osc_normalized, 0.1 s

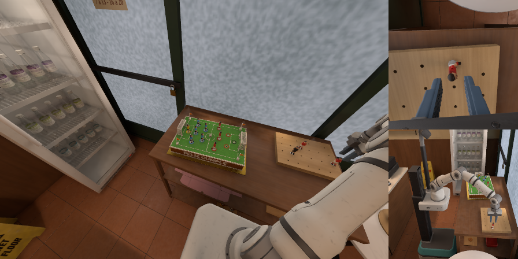R 618 -388 112, 0 0 -100, -100 -5 0, 29. Base. Camera -2 180 679, 64 26 -72, 38 -92 0

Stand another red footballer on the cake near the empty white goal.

[0.000, 0.000, 0.000, 0.000, 0.000, 0.000, 0.47, 0.000, 0.000, 0.000]
